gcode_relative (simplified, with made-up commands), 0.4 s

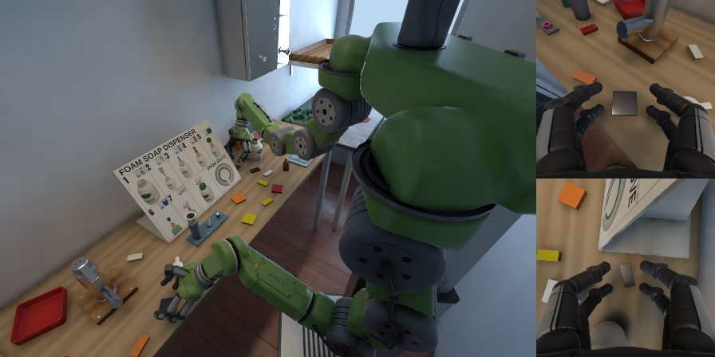R 450 -525 63, 17 44 -88, 93 -37 -1, 41, tips 18 -28 147, 18 28 147, -18 28 146, -18 -28 147. L 527 127 50, 74 15 -66, 20 -98 0, 66, tips 18 41 147, 18 -40 146, -18 -40 146, -18 40 146. Base. Camera 221 406 712, 7 -77 -63, -100 -7 -2

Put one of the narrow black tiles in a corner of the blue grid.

T1 G91 G1 X3.5 Y-6.1 Z-8.7 A-1.8 B0.5 C8.3 S41.1
T2 G91 G1 X0.0 Y0.0 Z0.0 A0.0 B0.0 C0.0 S66.0
